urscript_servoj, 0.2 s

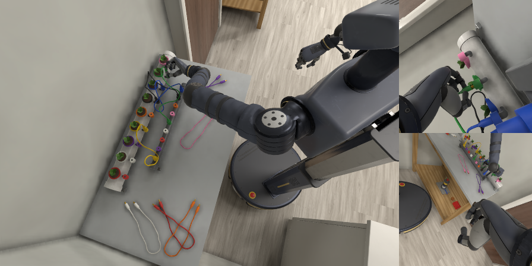R joints 51 89 -92 126 94 -28 -49, 308 -280 139, 0 0 -100, 34 94 0, 12, tips 18 28 107, 18 66 108, 6 44 74, -10 41 66, -21 39 60. L joints 66 19 -119 56 -4 -74 48, 701 315 128, 34 93 -17, -94 34 -1, 0, tips 16 -36 106, 19 -57 108, 6 -45 62, -10 -43 56, -22 -42 51. Torso joints 780. Base. Camera -9 483 1106, 30 -13 -94, -54 -84 -5
servoj([0.8873, 1.5514, -1.5987, 2.2048, 1.6424, -0.4888, -0.8520]) # right
rq_move(224) # right
set_thumb([0.018, 0.028, 0.107]) # right
set_index([0.018, 0.066, 0.108]) # right
set_middle([0.006, 0.044, 0.074]) # right
set_ring([-0.010, 0.041, 0.066]) # right
set_little([-0.021, 0.039, 0.060]) # right
servoj([1.1575, 0.3315, -2.0730, 0.9796, -0.0780, -1.2965, 0.8378]) # left
rq_move(254) # left
set_thumb([0.016, -0.036, 0.106]) # left
set_index([0.019, -0.057, 0.108]) # left
set_middle([0.006, -0.045, 0.062]) # left
set_ring([-0.010, -0.043, 0.056]) # left
set_little([-0.022, -0.042, 0.051]) # left
set_torso([0.780])
set_base([0.000, 0.000, 0.0000])

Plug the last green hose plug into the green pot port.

servoj([0.8888, 1.5491, -1.5974, 2.2041, 1.6403, -0.4918, -0.8473]) # right
rq_move(225) # right
servoj([1.1460, 0.3243, -2.0745, 0.9558, -0.0795, -1.2803, 0.8429]) # left
rq_move(255) # left
set_thumb([0.019, -0.053, 0.095]) # left
set_index([0.022, -0.038, 0.095]) # left
set_middle([0.007, -0.044, 0.063]) # left
set_base([0.000, 0.000, 0.0001])
